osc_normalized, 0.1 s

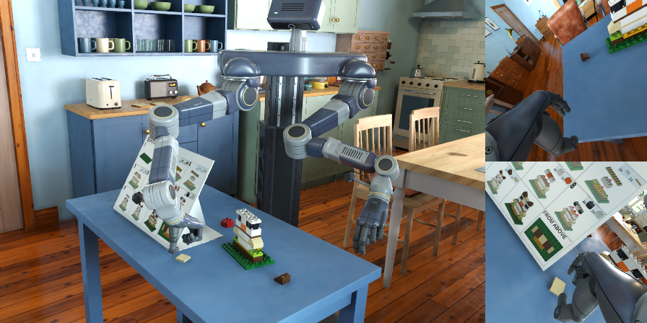R 398 -420 32, 0 0 -100, -77 64 0, 24, tips 17 20 107, 17 74 108, 7 44 74, -10 40 66, -21 39 60. L 483 96 58, 0 1 -100, -75 67 0, 47, tips 15 -16 124, 24 -77 125, 6 -77 125, -10 -40 66, -21 -39 60. Base. Camera 1565 -469 641, -94 18 -28, 17 98 3

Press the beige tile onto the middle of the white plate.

[0.000, 0.003, -0.050, 0.000, 0.000, 0.000, 0.49, 0.000, 0.000, 0.000, 0.000, 0.000, 0.000, 0.000, 0.000, 0.000, 0.000, 0.000, 0.000, 0.000, 0.000, 0.000, 0.000, 0.000, 0.000, 0.000, 0.000, 0.000, 0.03, 0.000, 0.000, 0.000, 0.000, 0.000, 0.000, 0.000, 0.000, 0.000, 0.000, 0.000, 0.000, 0.000, 0.000, 0.000, 0.000, 0.000, 0.000]
